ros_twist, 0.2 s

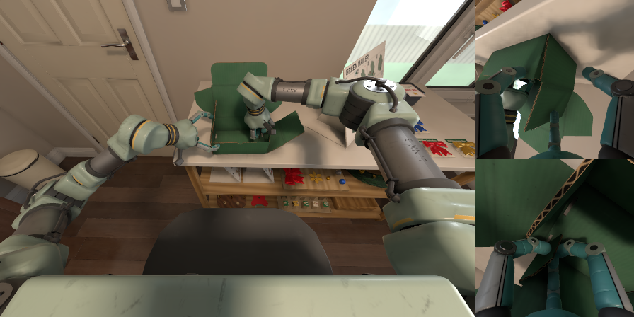R 603 -92 29, 26 -20 -95, 1 98 -20, 1, tips 0 -15 132, 4 2 130, -6 1 130. L 526 113 90, 64 -49 -59, 15 83 -53, 103, tips 0 56 146, 50 -29 146, -55 -33 146. Base. Head 0 52. Camera 98 1 490, 62 0 -78, 0 -100 0

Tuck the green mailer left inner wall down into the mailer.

right_twist: {linear: {x: 0.000, y: 0.000, z: 0.000}, angular: {x: 0.00, y: 0.00, z: 0.00}}
right_gripper: {position: 0.001}
right_thumb: {thumb_x: 0.000, thumb_y: 0.000, thumb_z: 0.000}
right_index: {index_x: 0.000, index_y: 0.000, index_z: 0.000}
right_middle: {middle_x: 0.000, middle_y: 0.000, middle_z: 0.000}
left_twist: {linear: {x: 0.000, y: 0.000, z: 0.000}, angular: {x: 0.00, y: 0.00, z: 0.00}}
left_gripper: {position: 0.083}
left_thumb: {thumb_x: 0.000, thumb_y: 0.000, thumb_z: 0.000}
left_index: {index_x: 0.000, index_y: 0.000, index_z: 0.000}
left_middle: {middle_x: 0.020, middle_y: 0.012, middle_z: 0.001}
cmd_vel: {linear: {x: 0.000, y: 0.000}, angular: {z: 0.00}}
head: {pan: 0.00, tilt: 0.00}
